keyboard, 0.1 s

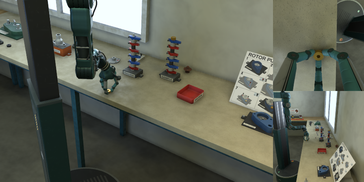R -145 1023 1627, 0 100 0, -95 0 -31, 25, tips 0 -21 152, 18 10 152, -18 10 152. Base. Camera 1037, 1 53 85, 100 -2 0

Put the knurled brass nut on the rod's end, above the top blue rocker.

> r1 x14
